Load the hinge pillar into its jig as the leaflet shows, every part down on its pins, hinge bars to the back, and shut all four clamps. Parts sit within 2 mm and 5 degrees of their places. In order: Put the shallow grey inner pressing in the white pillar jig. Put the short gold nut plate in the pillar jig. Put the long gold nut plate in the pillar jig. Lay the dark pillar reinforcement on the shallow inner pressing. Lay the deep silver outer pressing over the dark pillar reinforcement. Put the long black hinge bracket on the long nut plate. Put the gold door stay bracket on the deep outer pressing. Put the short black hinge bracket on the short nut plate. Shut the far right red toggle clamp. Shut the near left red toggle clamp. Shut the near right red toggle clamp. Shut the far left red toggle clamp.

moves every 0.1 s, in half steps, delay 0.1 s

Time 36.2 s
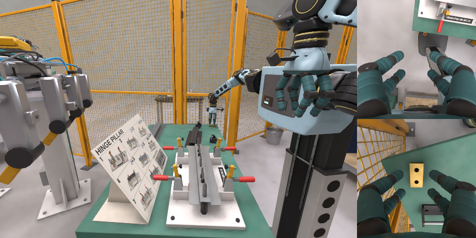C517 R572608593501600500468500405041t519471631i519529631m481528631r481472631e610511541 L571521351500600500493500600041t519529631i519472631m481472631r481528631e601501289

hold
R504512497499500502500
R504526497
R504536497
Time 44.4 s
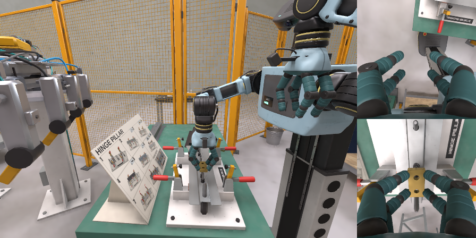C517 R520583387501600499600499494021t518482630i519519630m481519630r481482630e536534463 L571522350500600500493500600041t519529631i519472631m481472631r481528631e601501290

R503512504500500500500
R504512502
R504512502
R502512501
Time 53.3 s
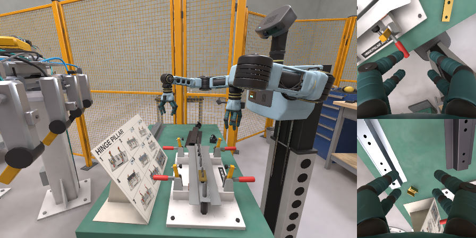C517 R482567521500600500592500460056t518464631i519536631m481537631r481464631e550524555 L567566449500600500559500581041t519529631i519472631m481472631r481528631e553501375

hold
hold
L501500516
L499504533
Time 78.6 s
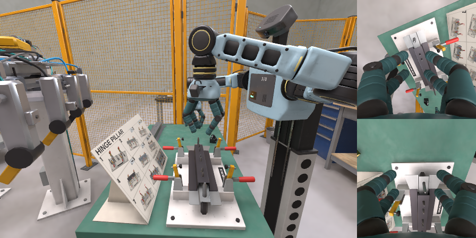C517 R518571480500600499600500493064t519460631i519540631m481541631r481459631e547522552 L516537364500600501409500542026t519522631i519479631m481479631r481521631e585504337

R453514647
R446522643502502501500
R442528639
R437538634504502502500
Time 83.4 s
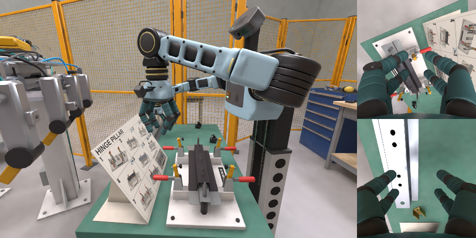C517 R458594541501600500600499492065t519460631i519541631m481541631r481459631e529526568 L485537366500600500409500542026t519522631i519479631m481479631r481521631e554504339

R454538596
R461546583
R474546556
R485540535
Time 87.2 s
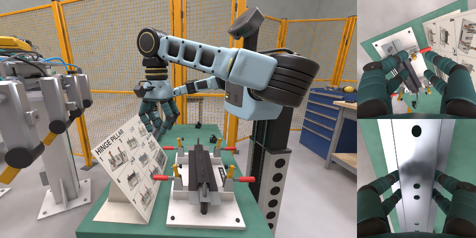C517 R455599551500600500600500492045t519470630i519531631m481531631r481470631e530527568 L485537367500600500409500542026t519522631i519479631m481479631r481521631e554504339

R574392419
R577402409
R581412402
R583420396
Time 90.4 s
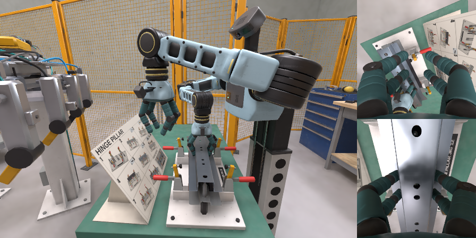C517 R522583412500600501600500493045t519470630i519531631m481531631r481470631e511527488 L485537366500600501409500542026t519522631i519479631m481479631r481521631e554504339

R504494502
hold
hold
hold
hold
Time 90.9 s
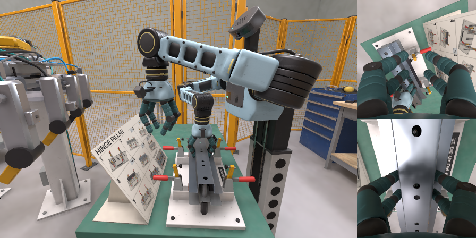C517 R522583412500600500600500493045t519470630i519531631m481531631r481470631e511527488 L485537366500600501409500542026t519522631i519479631m481479631r481521631e554504339

R502490505
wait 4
R503494504
R503496504500498500500
R500498504
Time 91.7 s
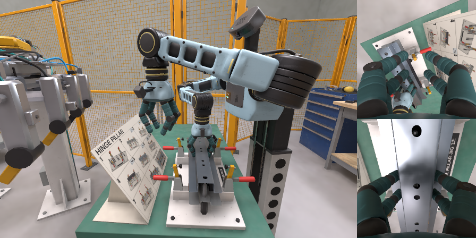C517 R522583412500600500600500493045t519470630i519531631m481531631r481470631e511527488 L485537366500600501409500542026t519522631i519479631m481479631r481521631e554504339

R500498504
R500500504498500499500
R501502503
R501506503
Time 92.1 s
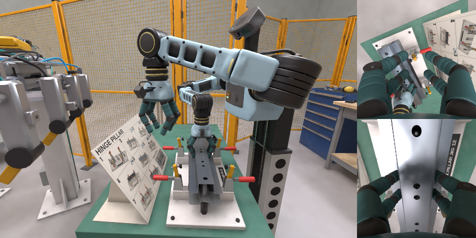C517 R522585413500600500600500494045t519470630i519531631m481531631r481470631e511528489 L485537366500600501409500542026t519522631i519479631m481479631r481521631e554504339

R503506504
R503508504
R503508504
R504508502
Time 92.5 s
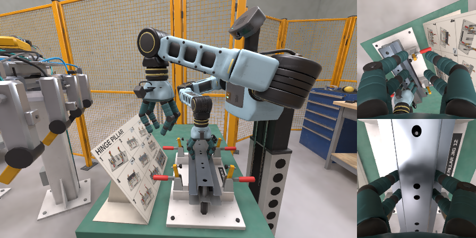C517 R522587413500600500600500494045t519470630i519531631m481531631r481470631e511529489 L485537366500600501409500542026t519522631i519479631m481479631r481521631e554504339

R504506502t499531488m500452474r500547474
R504506502
R503506504
R503508504
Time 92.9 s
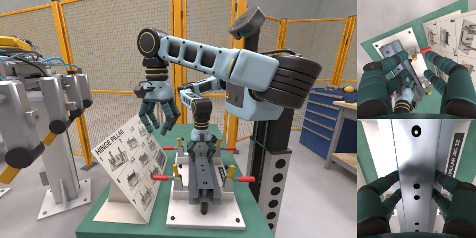C517 R522589412500600500600500494045t518470630i519531631m481531631r481470631e512530489 L485537366500600501409500542026t519522631i519479631m481479631r481521631e554504339

R501508503
R501508503
R503506504
R504506502500498500500
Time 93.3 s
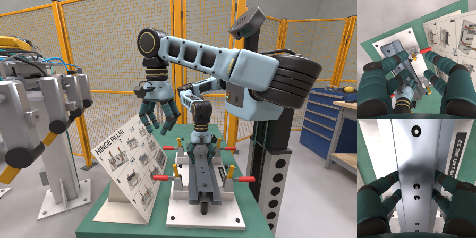C517 R522592413500600500600500494045t518470630i519531631m481531631r481470631e512531489 L485537366500600501409500542026t519522631i519479631m481479631r481521631e554504339

R504506502
R504508502
R503508504
R503506504
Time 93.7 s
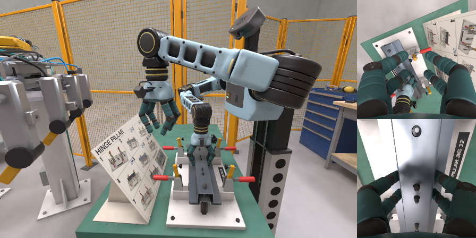C517 R522594412501600500600499494045t518470630i519531631m481531631r481470631e512532489 L485537366500600501409500542026t519522631i519479631m481479631r481521631e554504339

hold
hold
hold
R501492503500500500500
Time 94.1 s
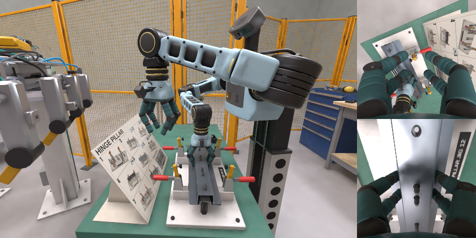C517 R522595412500600500600500494045t518470630i519531631m481531631r481470631e512532489 L485537366500600501409500542026t519522631i519479631m481479631r481521631e554504339

hold
hold
hold
R503492504
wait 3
Rt500530489i500453475m500454475r500545476
R504498502t500515497i500475493m500475493r500524493
Rt500499500i500501500m500501500r500499500
Rt500498500i500502500m500502500r500498500
Rt500496500i500504500m500504500r500496500
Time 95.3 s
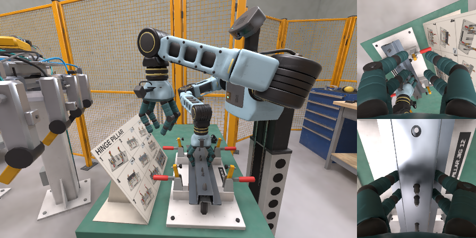C517 R522595413500600500600500494048t518468631i519532631m481532631r481468631e512532488 L486537366500600501409500542026t519522631i519479631m481479631r481521631e554504339

R501500503t500494500i500506500m500506500r500494500
R501500503t500494500i500506500m500506500r500494500
Ri500504500m500504500r500496500
Rt500499500
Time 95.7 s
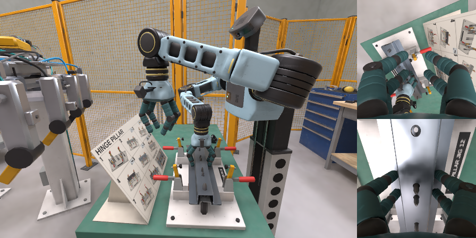C517 R522595412500600500600500494060t518462630i519538631m481538631r481462631e512532488 L486537366500600501409500542026t519522631i519479631m481479631r481521631e554504339

R500490504
R501478507t500499500i500501500m500501500r500499500
R495454520500504500500t500489500i500511500m500511500r500489500
R486430538500510500500
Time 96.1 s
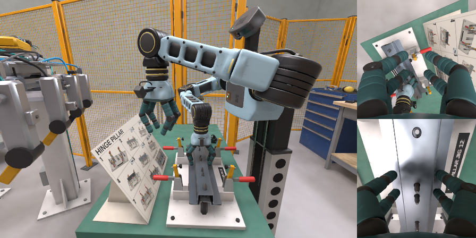C517 R521591414500600500600500493071t518456631i519543631m481543631r481457631e512531489 L486537366500600501409500542026t519522631i519479631m481479631r481521631e554504339

R476414562500516500500
R466408586500524500500t500497500
R461414605500528500500r500498500
R459422618503532499500
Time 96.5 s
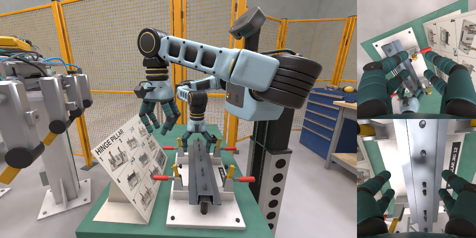C517 R517578424500600499599500483082t518450631i519549631m481549631r481451631e507525501 L485537366500600501409500542026t519522631i519479631m481479631r481521631e554504339

R459432627503534499500
R460440632503538499500
R462448638503538499500
R465456641503540499500
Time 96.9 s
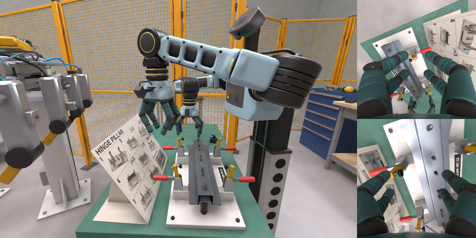C517 R509567447500600499592500462083t518450631i519549631m481549631r481451631e505522521 L486537366500600501409500542026t519522631i519479631m481479631r481521631e554504339

R470462644503540499500
R476468647503542499500
R479474648503542499500
R485478649503544499500
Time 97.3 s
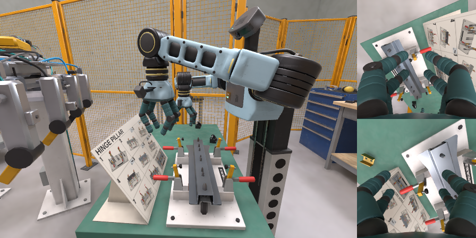C517 R505563467500600499583500444083t518450631i519549631m481549631r481450631e510520543 L485537366500600501409500542026t519522631i519479631m481479631r481521631e554505339

R491482652503544499500
R497488653503544499500
R502494653503544499500
R509498652503544499500
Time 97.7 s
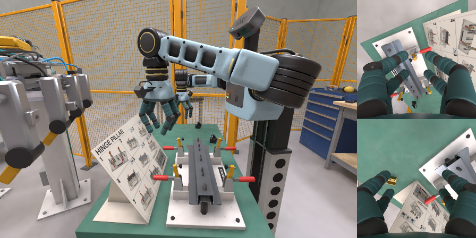C517 R503561490499600499568500426083t518450631i519549631m481549631r481450631e524519564 L486537366500600501409500542026t519522631i519479631m481479631r481521631e554505339

R514502650503544499500
R520506651503544499500
R528510650502544496500
R533514649501544498500
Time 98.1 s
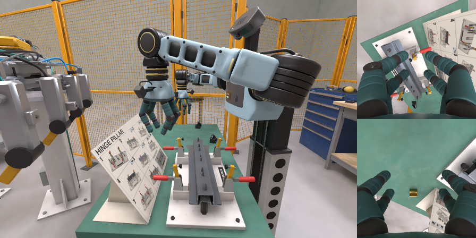C517 R506561514499600499548499412083t518450631i519549631m481549631r481450631e546516579 L486537366500600501409500542026t519522631i519479631m481479631r481521631e554505339

R539518645503544499500
R545522643503544499500
R550526641503544499500e653474507
R553530639503542499500
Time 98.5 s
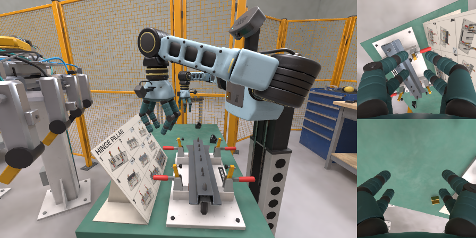C517 R512565537500600499526499403083t518450631i519549631m481549631r481450631e572511585 L486537366500600501409500542026t519522631i519479631m481479631r481521631e554504339

R558534634503542499500
R562540630503540499500
R566546627503540499500
R568550624502538501500
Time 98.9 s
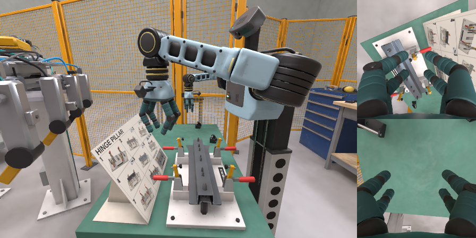C517 R521571558500600499504499400083t518450631i519549631m481549631r481450631e593507581 L486537366500600501409500542026t519522631i519479631m481479631r481521631e554504339

R571558618502538501500e583484463
R572564615502536501500e566490466
R571574607503534499500e547494474
R571584600503532499500e534498481
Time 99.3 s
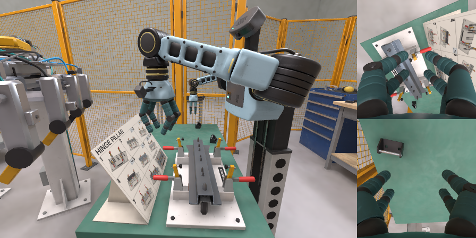C517 R533583578500600499482499402083t518450631i519549631m481549631r481450631e605505576 L486537366500600501409500542026t519522631i519479631m481479631r481521631e554505339

R563594585503526499500e515502492
R553600569503522499500e502510501
R539592547502514501500
R524574528502510501500
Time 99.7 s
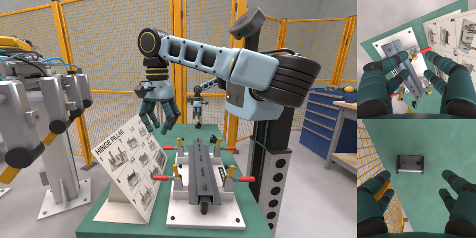C517 R540598589500600499470500405083t518450631i519549631m481549631r481450631e606506576 L485537366500600500409500542026t519522631i519479631m481479631r481521631e554505339

R513550513
hold
hold
hold
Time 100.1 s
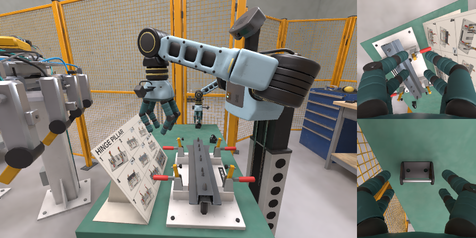C517 R541603590500600500469500405083t518450631i519549631m481549631r481450631e605507576 L485537366500600500409500542026t519522631i519479631m481479631r481521631e554505339

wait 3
R499500497
R500500496
hold
hold
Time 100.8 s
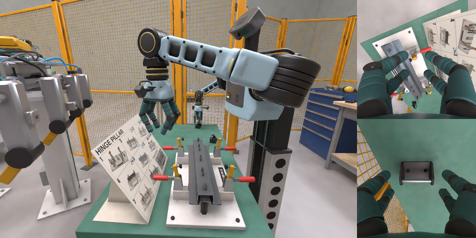C517 R541603590500600500469500405083t518450631i519549631m481549631r481450631e605507577 L486537366500600500409500542026t519522631i519479631m481479631r481521631e554505339

hold
R503502499
R503512499
R505526498
R505540498498500499500
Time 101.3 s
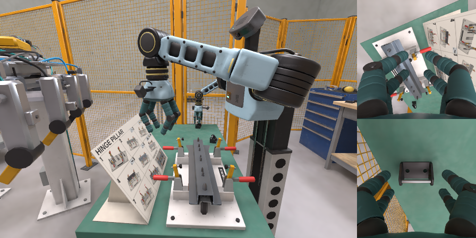C517 R541604590500600500469500405083t518450631i519549631m481549631r481450631e604507577 L486537366500600500409500542026t519522631i519479631m481479631r481521631e554505339

R505548498
R505546498e481516511
R503540499
R503530499
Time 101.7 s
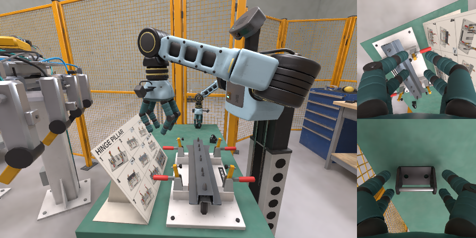C517 R542611590500600499469499405083t518450631i519549631m481549631r481450631e601510579 L485537366500600500409500542026t519522631i519479631m481479631r481521631e554505339

R503522499t500507500i500494500m500493500r500506500
Rt500513500i500488500m500487500r500512500
Rt500513500i500488500r500512500
Rt500502500i500498500m500498500r500502500
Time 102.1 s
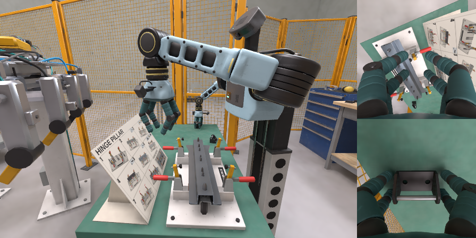C517 R542615590500600499469500405068t518458631i519543631m481542631r481457631e599510579 L486537366500600500409500542026t519522631i519479631m481479631r481521631e554505339

Rt500510500i500484499m500484499r500515499
Rt500524496i500463492m500463492r500536492
Rt500537490i500447480m500447479r500553480
Rt500537489i500448479m500448478r500552479
Ri500448479m500448478
hold
R501498498t500535490
R501484498500498500500
R496464494500492500500
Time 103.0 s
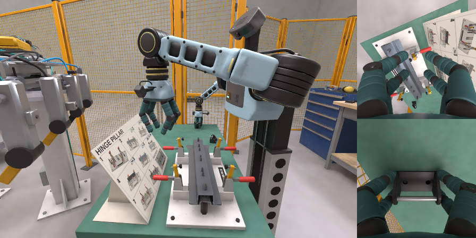C517 R542615590500600499469499405063t518461630i519540631m481540631r481461631e599510579 L486537366500600500409500542026t519522631i519479631m481479631r481521631e554505339

R487434485500478500500
R477410470502460501500e522482487
R462398452502438501500e519482489
R451396437500418500500e502488496
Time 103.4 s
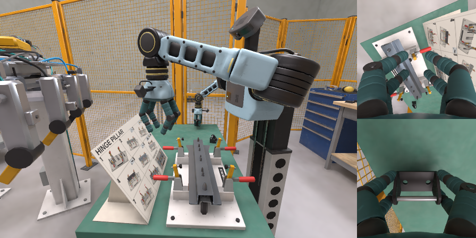C517 R539605587500600500482500402063t518461630i519540631m481540631r481461631e603507577 L486537366500600500409500542026t519522631i519479631m481479631r481521631e554505339

R445406427500404500500e487492504
R443420422500398500500e477498511
R444432420500396500500e465504516
R445442419500394500500e454508520
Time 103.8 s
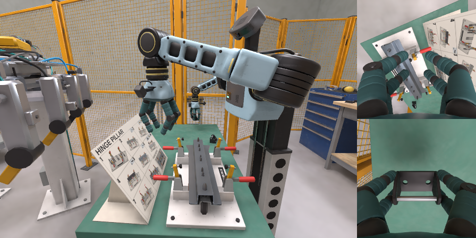C517 R530590576500600500532500405063t518461630i519540631m481540631r481461631e600506579 L485537366500600500409500542026t519522631i519479631m481479631r481521631e554504339

R449448419500394500500e452510521
R452454418499396502500e444512519
R454458419499396502500e439514519
R456462418497396501500e435514519
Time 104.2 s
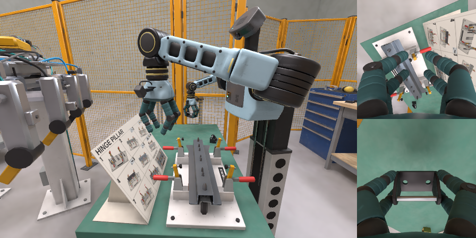C517 R522582563500600500579500439063t518461630i519540631m481540631r481461631e592508582 L485537366500600500409500542026t519522631i519479631m481479631r481521631e554505339

R459466417497396501500e433516518
R463470417500396500500
R465472418500396500500
R468474417500396500500
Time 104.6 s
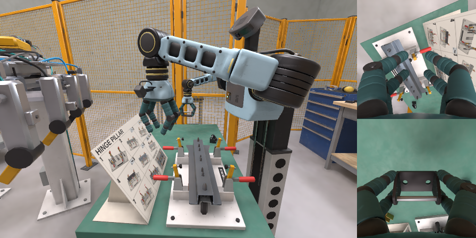C517 R514577548501600500600499499063t518461630i519540631m481540631r481461631e581511584 L485537366500600500409500542026t519522631i519479631m481479631r481521631e554505339

R471478416499396502500
R474480418499396502500
R477482417499396502500
R480484416497396501500
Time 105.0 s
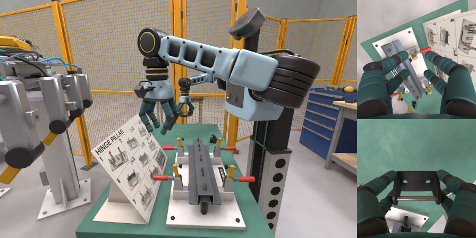C517 R510574537500600500588499548063t518461630i519540631m481540631r481461631e567513585 L485537366500600500409500542026t519522631i519479631m481479631r481521631e554505339

R482486415497396501500
R484488416499396502500
R487488415499396502500e411516478
R488490416499396502500e411512471
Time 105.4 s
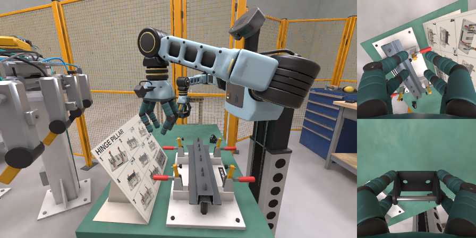C517 R507572524500600500548500588063t518461630i519540631m481540631r481461631e554517582 L485537366500600500409500542026t519522631i519479631m481479631r481521631e554505339

R491492415500396500500e411510467
R494494414500396500500
R498496414500396500500
R501496413498396499500
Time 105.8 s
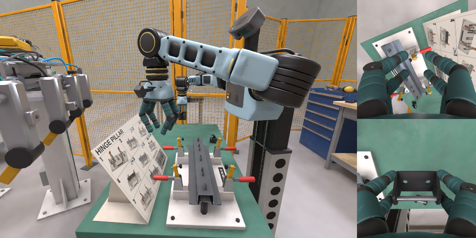C517 R505571508500600501484499599063t518461630i519540631m481540631r481461631e539518576 L485537366500600500409500542026t519522631i519479631m481479631r481521631e554504339

R503496414497396501500
R505496413497396501500
R509498415497396501500e431508441
R512498414499396502500e432506435
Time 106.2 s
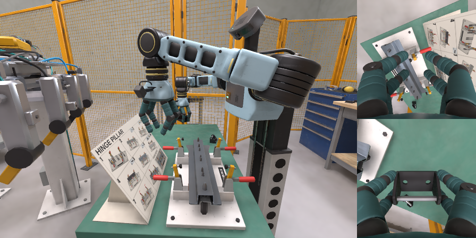C517 R505571496500600500439500579063t518461630i519540631m481540631r481461631e527521567 L485537366500600500409500542026t519522631i519479631m481479631r481521631e554504339

R514498413499396502500e435504429
R515498411499396502500e437502428
R520498411498396499500
R522498412498396499500
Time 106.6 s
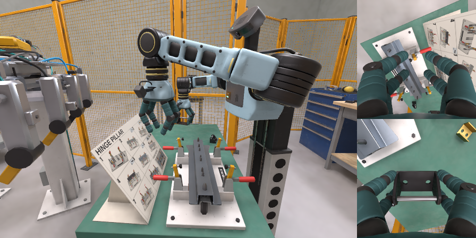C517 R507571482500600500405500532063t518461630i519540631m481540631r481461631e517521556 L485537366500600500409500542026t519522631i519479631m481479631r481521631e554504339

R524496411498396499500
R526496412499396502500
R531496412499394502500
R533498411499396502500
